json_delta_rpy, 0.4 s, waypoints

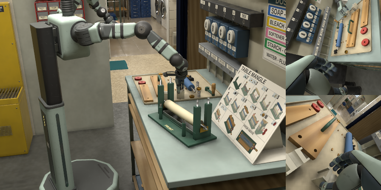R 504 -423 913, 1 0 -100, 56 83 0, 38, tips 12 14 104, 18 65 105, 3 65 105, -10 66 102. L 452 200 1110, 22 9 -97, -57 82 -5, 40, tips 12 -13 104, 18 -66 106, 4 -65 105, -11 -66 102. Base. Camera -529 -1874 1605, 45 81 -38, 87 -50 -3

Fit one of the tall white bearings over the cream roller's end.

{"right": {"position": {"x": -0.4, "y": -0.6, "z": -8.8}, "rotation": {"roll": 0.0, "pitch": -0.1, "yaw": 0.0}, "thumb": {"thumb_x": 0.2, "thumb_y": -0.3, "thumb_z": -0.2}, "index": {"index_x": 0.0, "index_y": 0.1, "index_z": 0.0}, "middle": {"middle_x": 0.0, "middle_y": -0.2, "middle_z": 0.5}, "ring": {"ring_x": 0.0, "ring_y": -1.1, "ring_z": 0.0}}, "left": {"position": {"x": -0.1, "y": 0.0, "z": 0.0}, "grip": 0.50, "thumb": {"thumb_x": 0.1, "thumb_y": -0.6, "thumb_z": 0.0}, "index": {"index_x": 0.0, "index_y": -0.2, "index_z": 0.0}, "middle": {"middle_x": 0.0, "middle_y": 0.1, "middle_z": 0.0}, "ring": {"ring_x": 0.0, "ring_y": 0.2, "ring_z": 0.0}}, "base": {"forward": 0.0, "left": -0.2, "turn_left": 0.0}}
